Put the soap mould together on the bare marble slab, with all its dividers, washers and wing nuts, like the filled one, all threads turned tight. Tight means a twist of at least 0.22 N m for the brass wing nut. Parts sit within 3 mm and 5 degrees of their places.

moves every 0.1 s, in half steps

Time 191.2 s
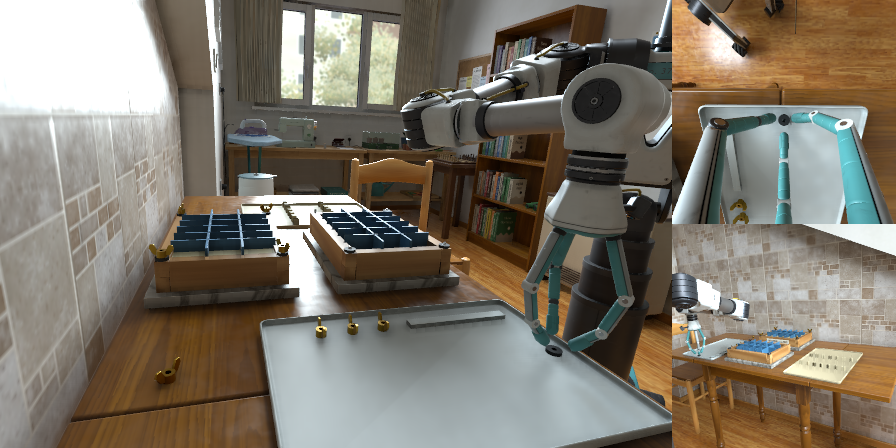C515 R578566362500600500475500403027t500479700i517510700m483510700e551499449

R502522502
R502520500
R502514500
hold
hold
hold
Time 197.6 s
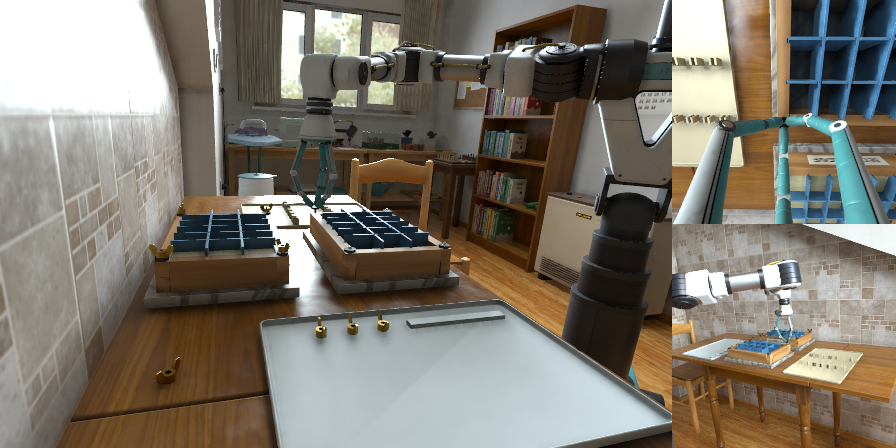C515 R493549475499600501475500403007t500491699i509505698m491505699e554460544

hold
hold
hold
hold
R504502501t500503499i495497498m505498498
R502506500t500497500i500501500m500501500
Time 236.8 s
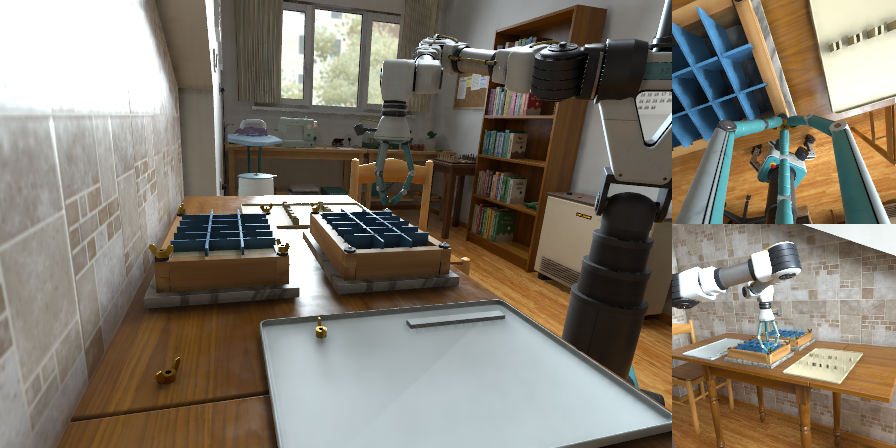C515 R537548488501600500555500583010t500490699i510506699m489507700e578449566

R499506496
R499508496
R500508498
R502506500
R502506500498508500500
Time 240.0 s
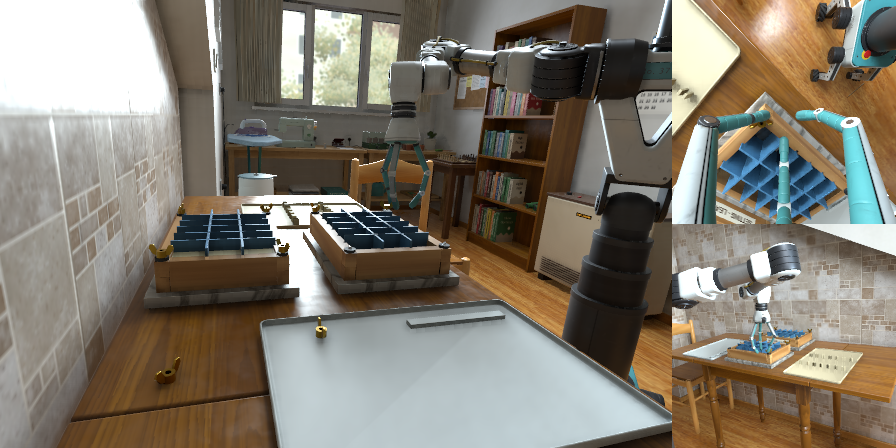C515 R545549483504600492551491414045t500469699i524514700m476514700e580450568

R501498467500488500500
R489498470500488500500e469518480
R480498474500488500500t500504500
R472498483500486500500
R466496493498486500500t500503500
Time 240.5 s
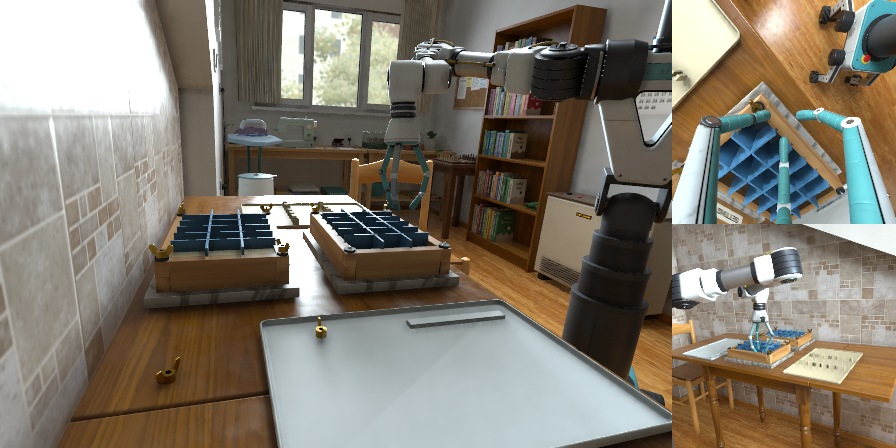C515 R544549478505600493557491419045t500470700i524514700m475514700e574453564

R467498507498486500500t500501500
R472498520500488502500t500499500
R480498531500488502500
R489498537500488502500t500496501
R502498538500488500500t500494501
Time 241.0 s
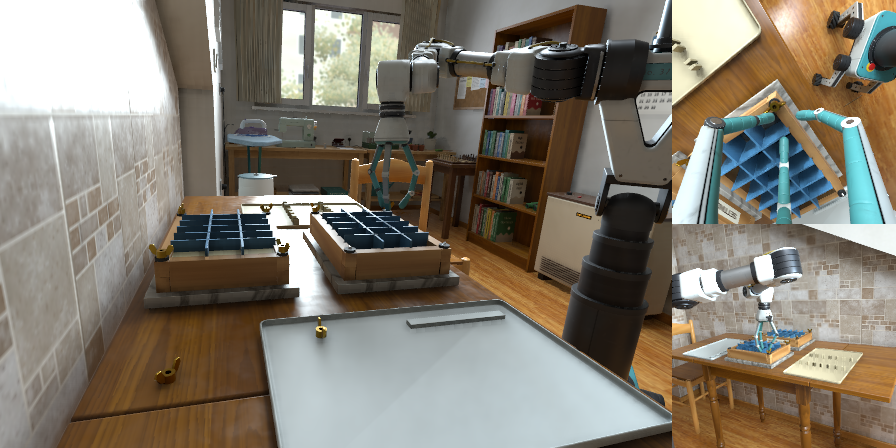C515 R538549480505600493565491424040t500477699i524514700m475514700e575452565

R515498540500488500500t500493501
R527498533500488500500e531494522
R536498525500488500500t500495501
R542498514500488500500
R543498501500488500500t500499500
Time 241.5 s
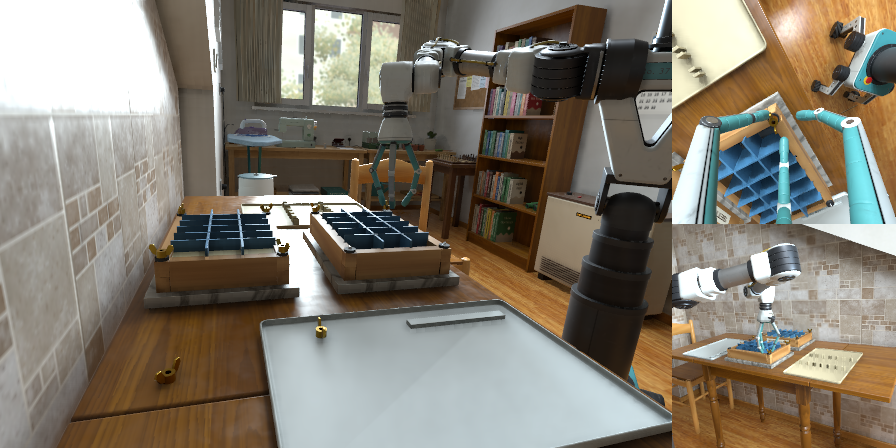C515 R542549486506600493572491431046t500468700i524514700m475514700e581451569

R538498488502488500500
R532498479502488500500t500503499
R522498471500488500500t500505499
R513498465500488500500t500507499
R501498465500488500500t500508499
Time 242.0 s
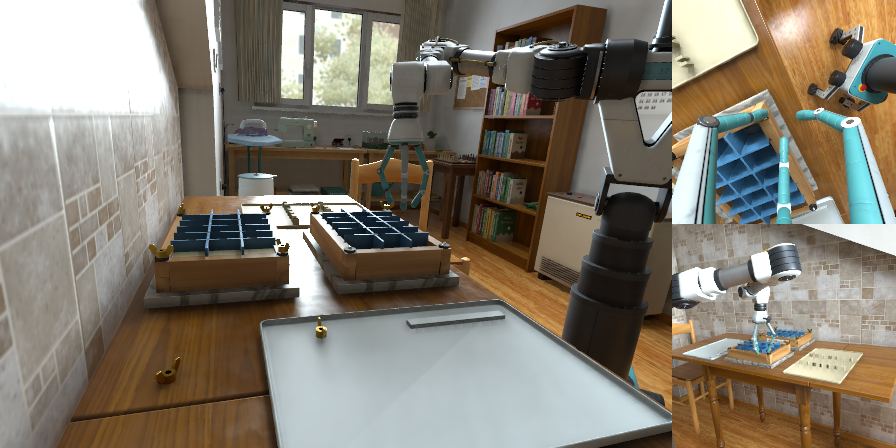C515 R547549483506600494577492436048t500466700i524514700m475514700e579451568

R489498466500488500500t500509499
R476498474498486500500t500507499
R468498484498486500500t500505499
R465498499498486500500e488512492
R468498513500488500500t500498500e495510497
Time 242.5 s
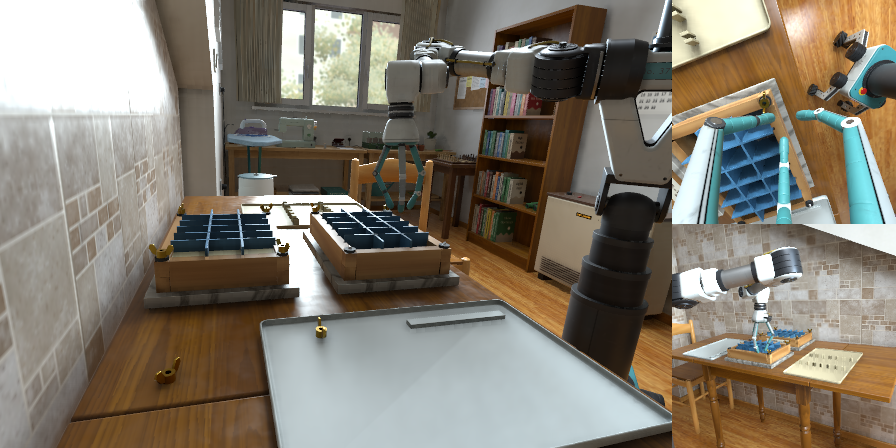C515 R544549478507600495582491443040t500478698i524514700m475514700e574453564

R474498524500488500500t500496501
R482498532500488500500t500494501
R494498538500488500500t500493502
R504498540500488500500t500492502
R518498537500488500500t500493501
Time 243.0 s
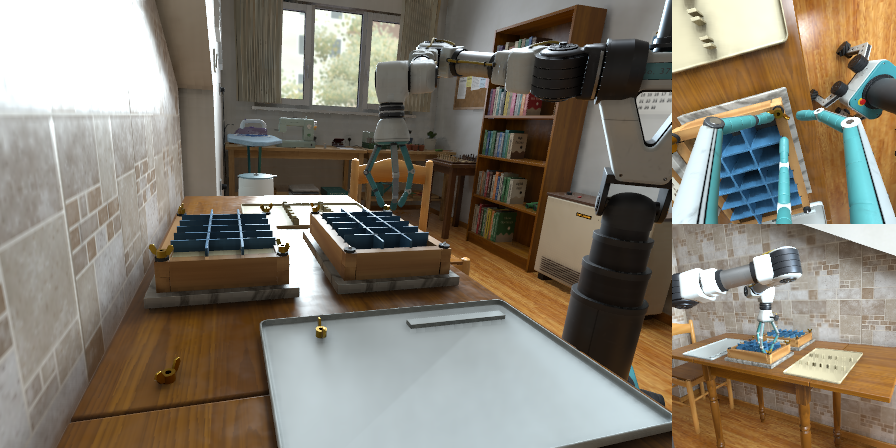C515 R539549484508600495587491452042t500474699i524514700m475514700e577452566

R529498531500488500500t500494501
R537498521500488502500t500496500
R541498512500488500500
R540498498500488500500
R538498486500490500500t500504500e498506498
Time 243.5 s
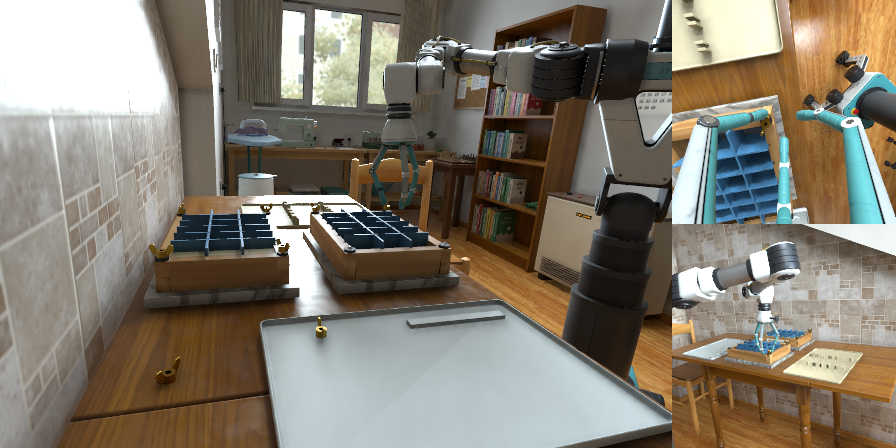C515 R544549488507600496591492459048t500466700i525514700m475514700e582450569

R528498476500488500500t500506499
R518498470500490500500t500508499
R509498476500492500500t500509499
Rt500509499
Rt500507499
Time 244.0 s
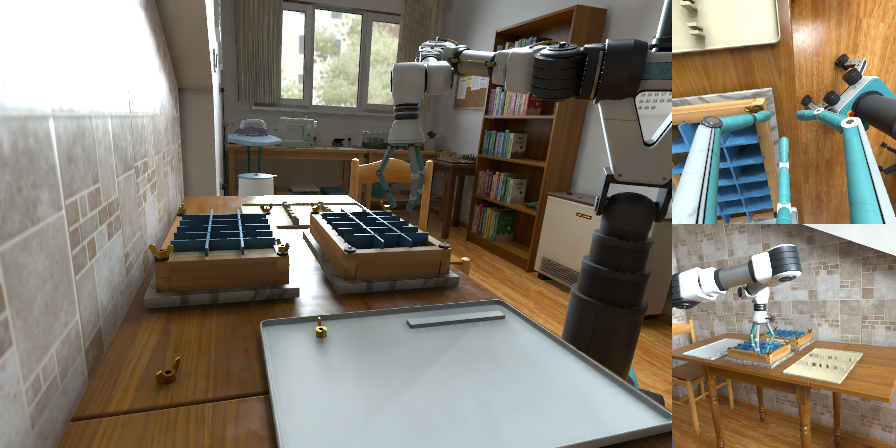C515 R548549484507600497593492465043t500472700i525514700m475514700e579451567

R503496495t500504499
hold
Rt500501500
R501496494500498500500
R497498484500494500500t500499500
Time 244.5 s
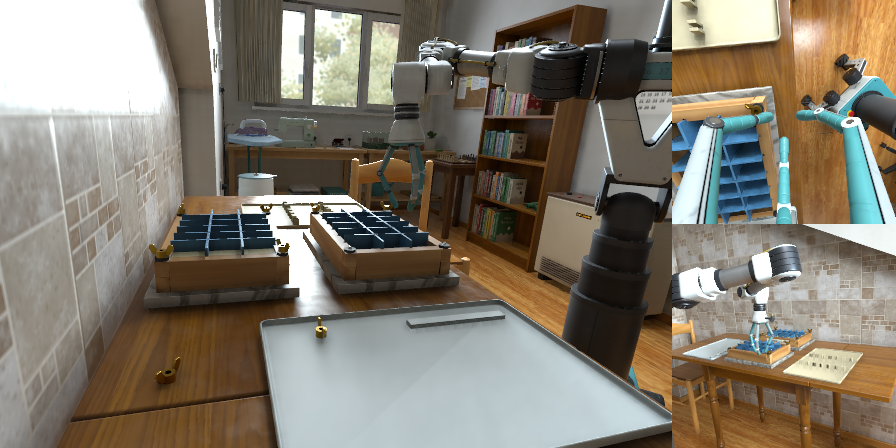C515 R548549484508600497593492465042t500475699i525514700m475514700e579451567

R489498478500490500500
R481498475500488500500t500499500
R472498483500488500500t500498500
R467498497500488500500t500497500
R466498511500488500500t500496501
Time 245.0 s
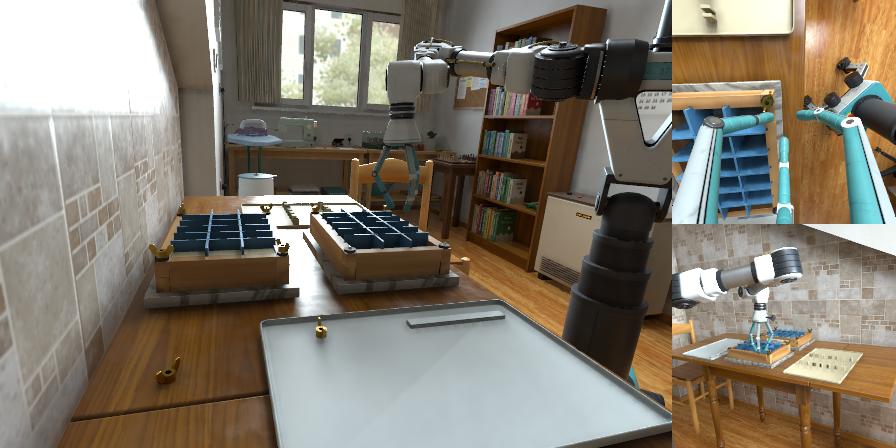C515 R545549480508600497595491471041t500476699i525514700m475514700e574453564

R470498523500488500500t500494501
R478498531500488502500
R490498539500488502500t500493501e524498517
R502498540500488502500
R515498540500488500500
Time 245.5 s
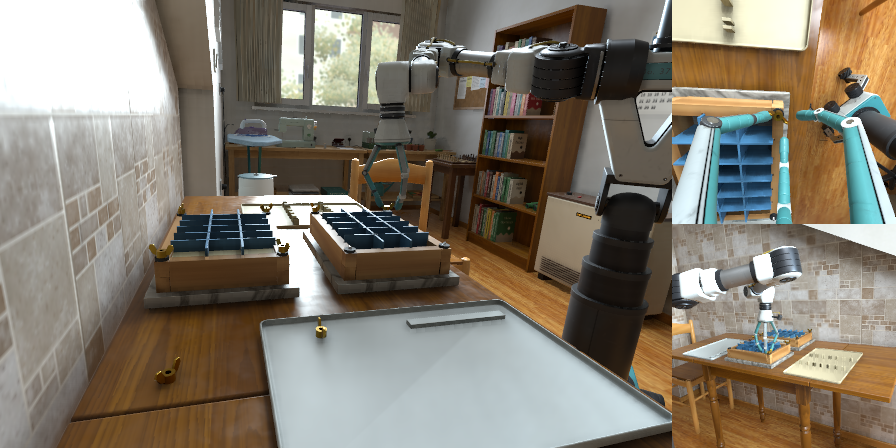C515 R540549486508600498598492481044t500471699i525514700m475514700e577452566

R524498534500488500500
R534498524500488500500
R539498512500488500500t500501500
R539498500500488500500t500503500
R537498490500488500500t500505500
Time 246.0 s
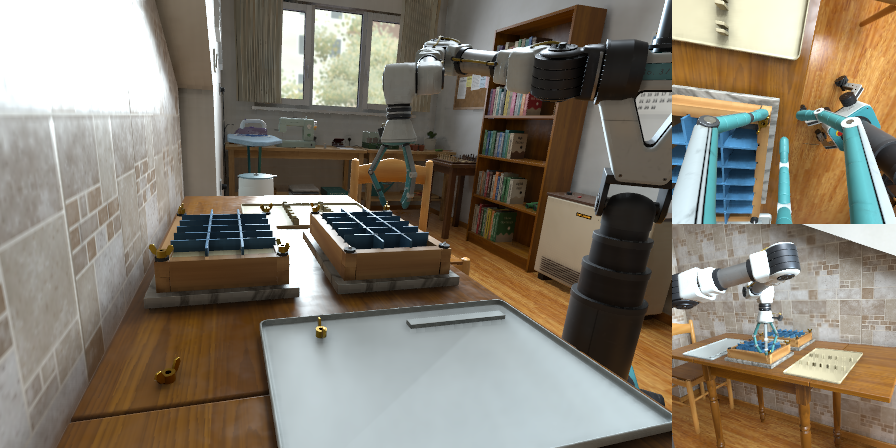C515 R545549490508600499599492489048t500466700i525514700m475514700e582450569

R530498479500488500500t500507500
R522498471500488500500t500508499
R511498465500488498500t500508499
R498498464500488498500t500507499
R485498466500488500500t500505499
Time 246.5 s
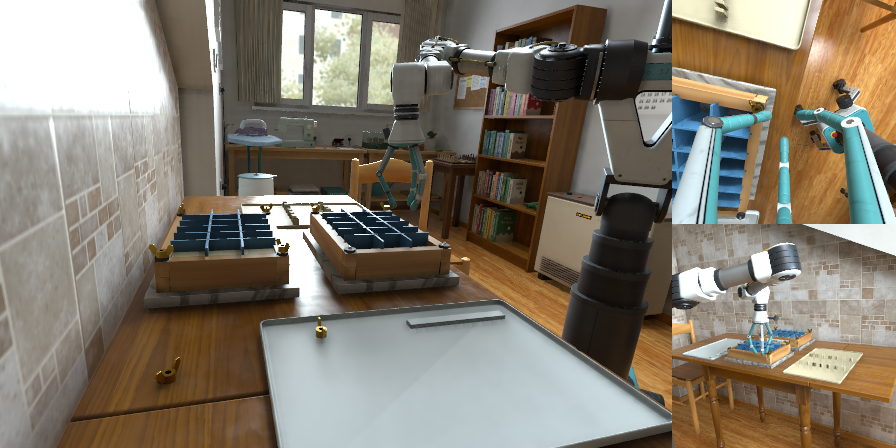C515 R549549486509600500600491497042t500474700i525514700m475514700e579450567

R474498473500486500500e468518482
R467498487498486500500t500498500
R465498499498486500500t500496500
R468498513500488500500t500494501
R472498524500488502500t500492501
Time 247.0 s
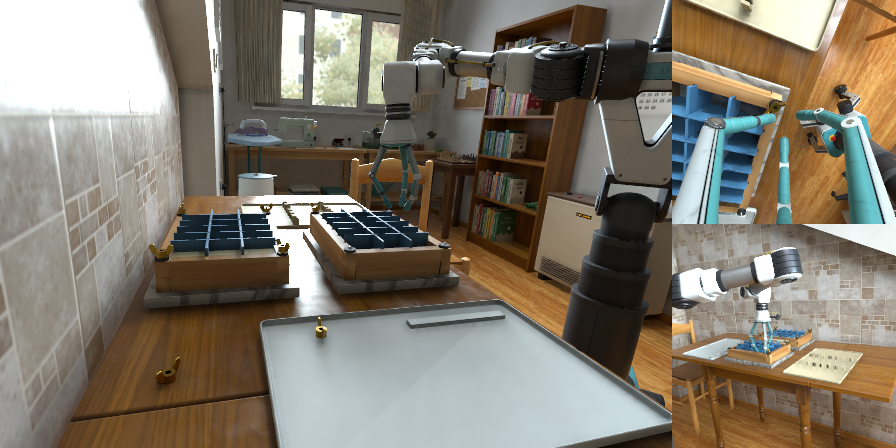C515 R543550484509600500599491506039t500478698i525514700m475514700e574453564

R480498533500488502500t500492501
R492498539500488502500t500493501
R506498538500488500500t500494501
R513496534500490500500
R511488524
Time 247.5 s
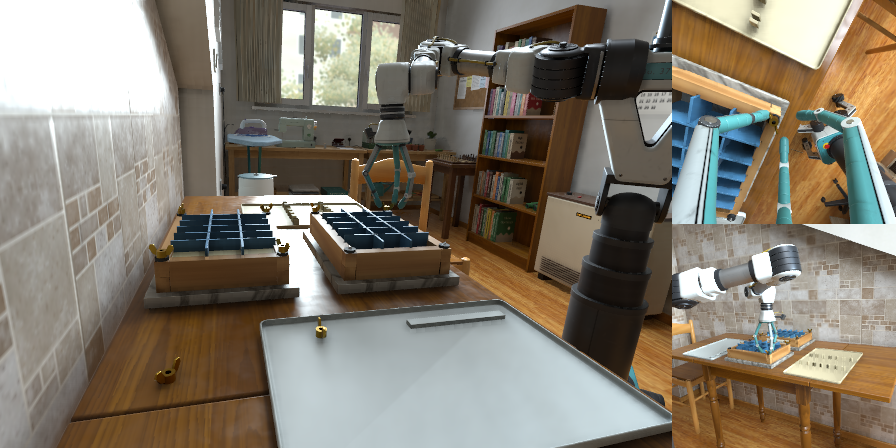C515 R541550490508600501599492515046t500468700i525514700m475514700e578451567

R502480510501498504500t500501500
R488472492499500513500t500503500e508504507
R484472481497500517500t500505500
R486478482497500515500
Rt500502500
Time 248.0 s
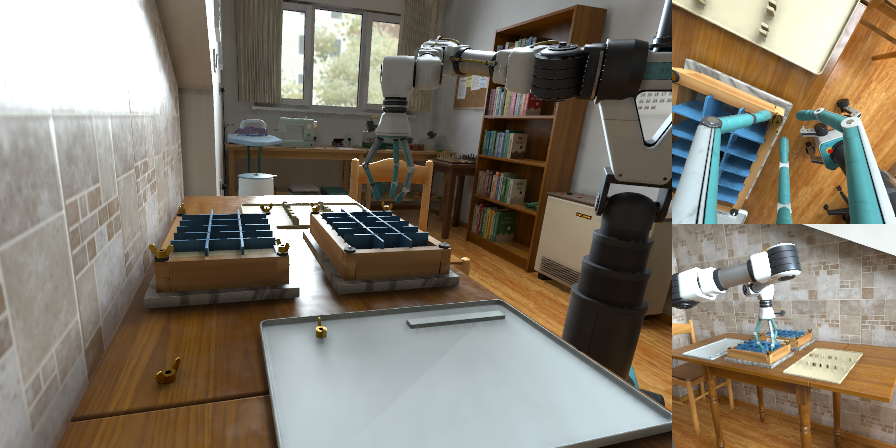C515 R538545489501600500599499516044t500471700i525514700m475514700e580450568

hold
hold
hold
Rt500513500i489494500m511493500
hold
hold
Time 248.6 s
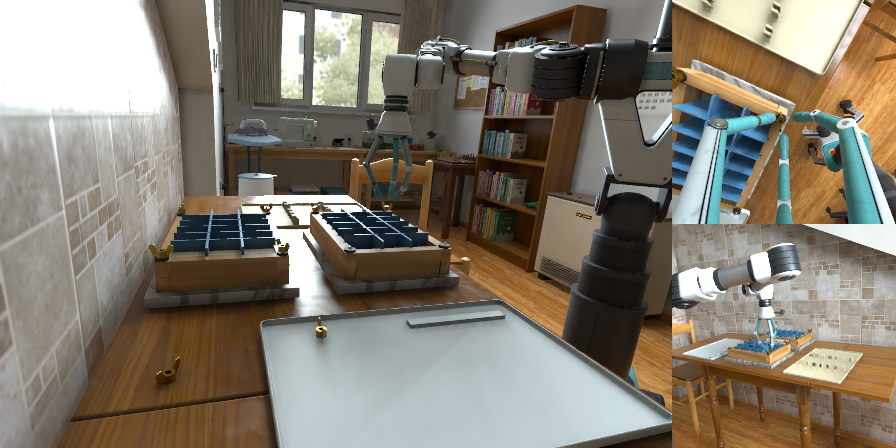C515 R538545489500600500599500516025t500482700i517509700m483510700e581451568

hold
hold
hold
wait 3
R500500500500472500500
R498504500500446500500
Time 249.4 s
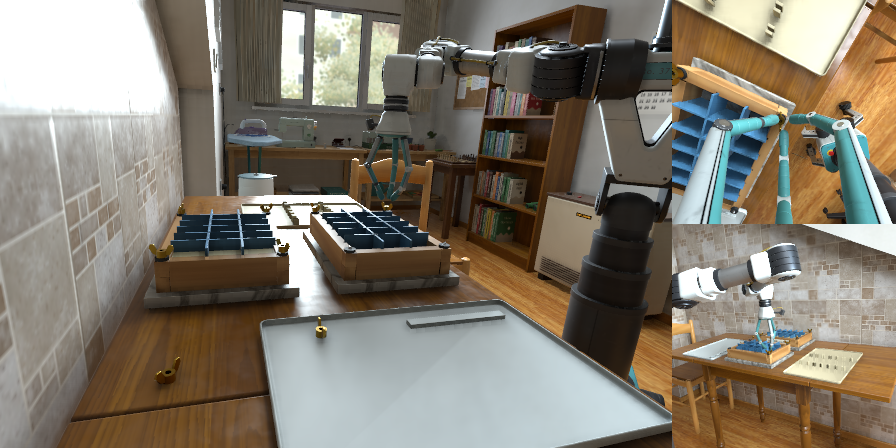C515 R538545489500600500598500518019t500484700i514508700m486508700e581450568

R498506500500424502500e498502498
R498506500500420502500
R500512502500440502500
R500516502500466500500
R500520502
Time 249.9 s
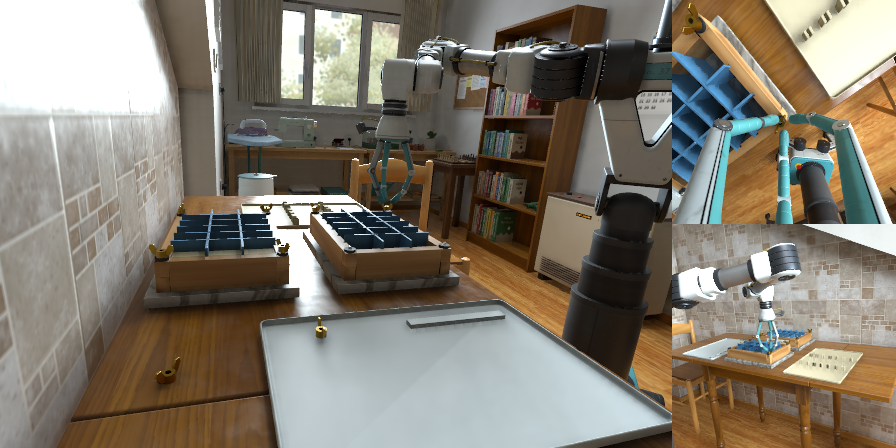C515 R537548489500600500580500560019t500484700i514508700m486508700e580450568

R502520500500504500500
R506514499500544500500e496506499
R510506500500586500500e500508502
R510500500500620500500e500508502
R512498498500636500500e501506504
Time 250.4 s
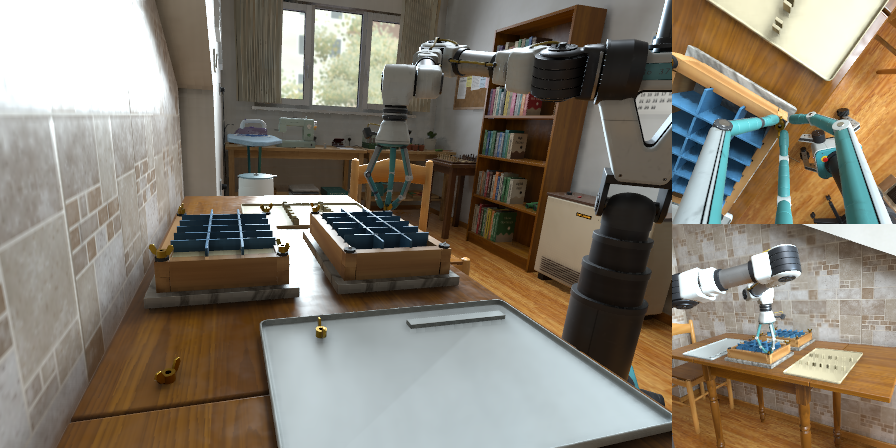C515 R538550489500600500598500519019t500484700i514508700m486508700e579451568

R511498496500640500500e498504500
R511498494500634500500t500501499e495506497
R507498494500598500500t500503498m499497499
Rt500505498m498497499
Rt500506497m497496499
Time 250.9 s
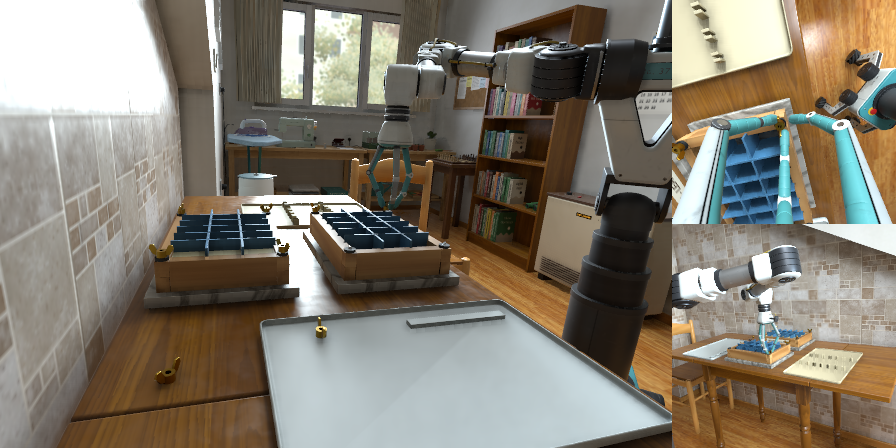C515 R539551488500600500587500451019t500483699i514508700m488508699e579452567

Rt500507498m496495500
Rt500508499m496495501
hold
hold
R505496497500546500500
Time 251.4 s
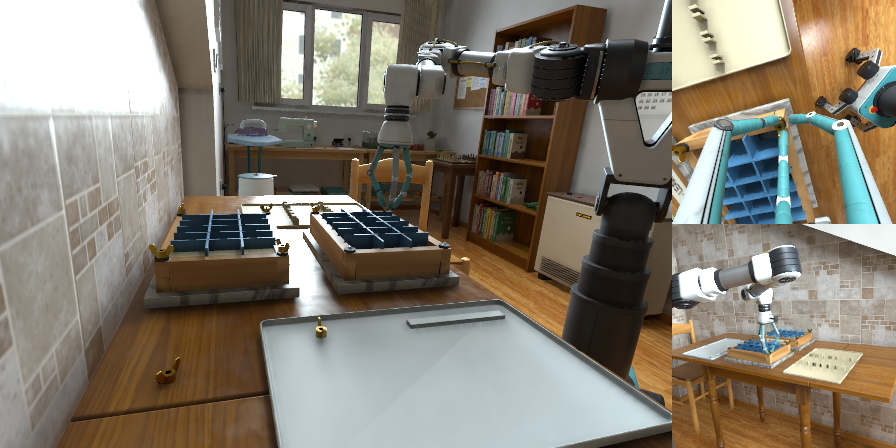C515 R539551488500600500586500449018t500486700i514508700m485507700e579452567

R507498492500590500500e496506499
R506498491500626500500e493508497
R504498489500638500500e491512496
R502496489500642500500e491508496
R500498490500644500500t500499499m502500499e488508492
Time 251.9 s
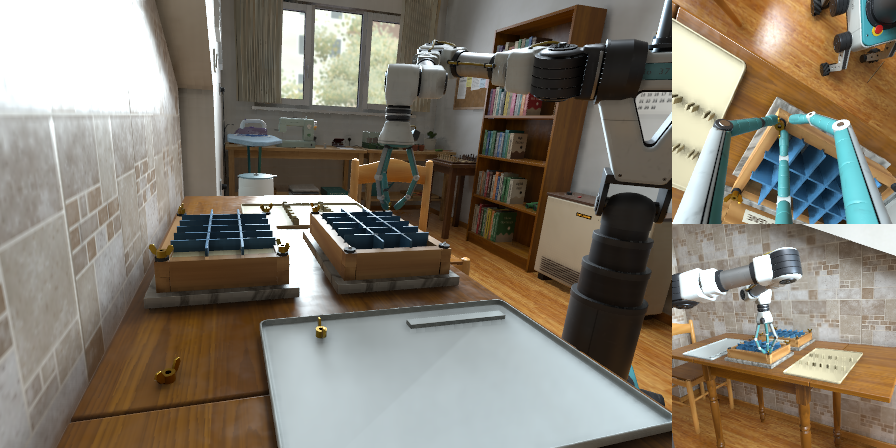C515 R539550487500600500517500401018t500485700i514508700m486508700e578453567

R498498490500644500500m502500499e491508496
R496498491500644500500t500500498e491508498
R496496493498644500500t500504498m499497500e496508499
R497496495498638500500t500507498m495494501e495506497
R499496496498600500500t500511498m490492502
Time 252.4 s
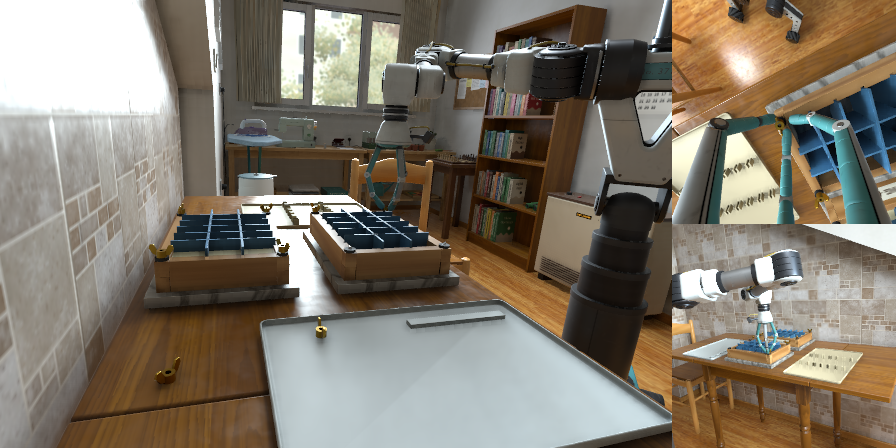C515 R537551485500600500427500431020t500481699i514508700m491511699e576455566

R502496498500556500500
R504496497t500505500m495496501
Rt500507500m492493500
Rt500509499m489490500
Rt500513497m486487499
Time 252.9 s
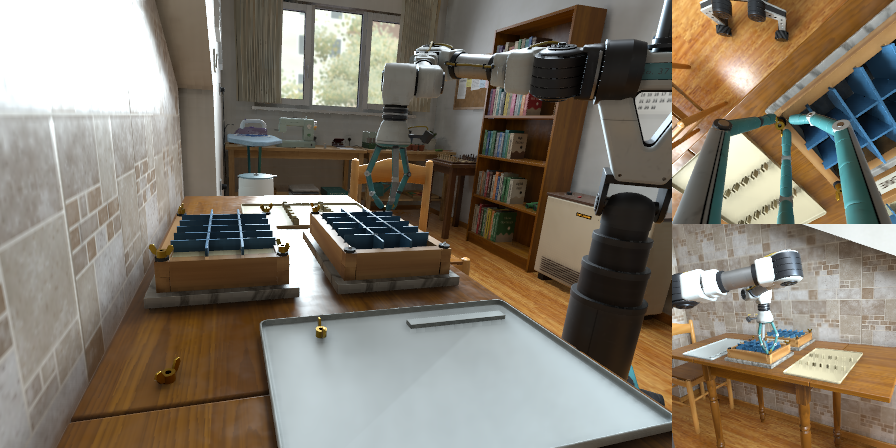C515 R537550485500600501418500443020t500482701i514508700m489511699e576455566

R504498497498518500500t500515495m485487500
R500498498498550500500t500517493m485487500
R498498498498580500500e500506500
R496496499498598500500
R496496499498586500500
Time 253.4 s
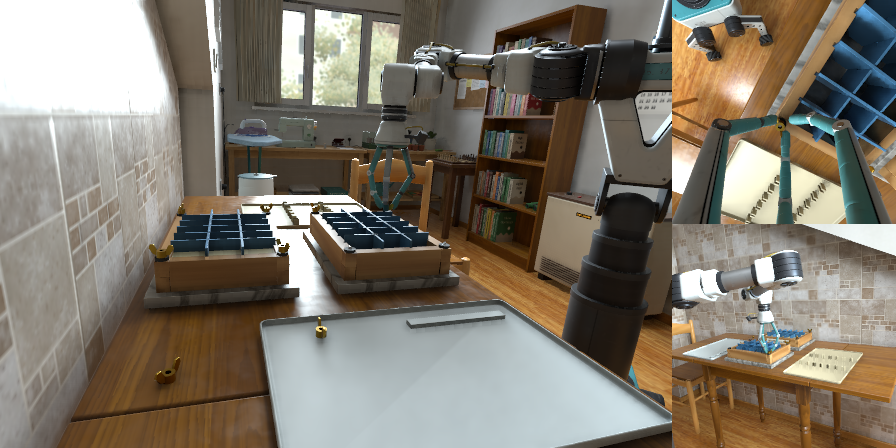C515 R537551485500600500402500480020t500484699i514508700m487511699e576455566

R498496498498558500500
Rt500502500m498494501
Rm496490502
Rt500504500m493486503
Rt500508499m491484502
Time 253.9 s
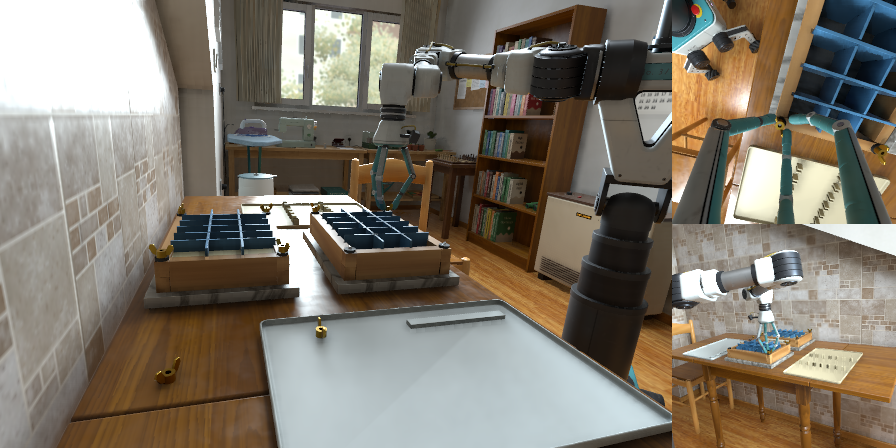C515 R536550486500600500400500498020t500481701i514508700m490511701e576455566

R503498495500496500500t500511497m489485501
R505498495500468500500t500515495m488486499
R509500494500440500500e498504500
R509496496498426500500e502504502
R507492496498432500500
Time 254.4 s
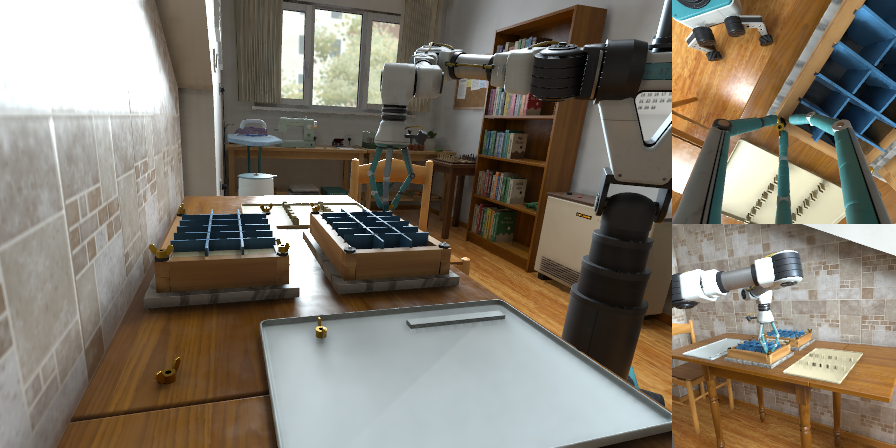C515 R537550485500600500404500473019t500484700i514508700m485508701e576455566

R506484499498454500500
R504474499t500499500m504501498
R502464502t500498500m508503497
R502460502m511504495
R502472502m505502498
